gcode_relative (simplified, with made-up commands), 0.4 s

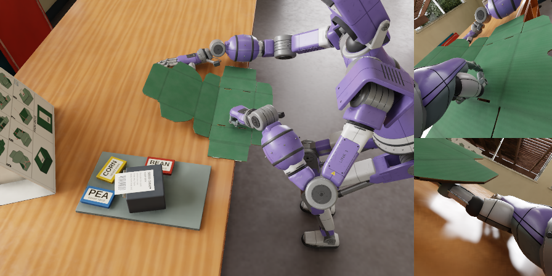R 766 -197 709, 40 28 -87, 86 22 47, 96, tips 123 27 40, 27 143 97, 4 153 102, -18 145 97. L 471 89 742, 12 -15 -98, -63 75 -19, 0, tips 33 -78 95, 29 -117 118, 5 -40 64, -10 -38 59. Base. Camera 467 1088 1737, 8 -68 -73, -99 -14 2

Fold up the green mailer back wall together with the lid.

T1 G91 G1 X-12.5 Y17.6 Z22.4 A-0.4 B0.5 C5.3 S95.5
T1 M100 (thumb) -0.1 -1.0 0.4
T2 G91 G1 X-3.4 Y-3.1 Z-3.0 A-1.3 B-1.8 C4.4 S0.0
T2 M100 (index) 0.7 4.6 2.1
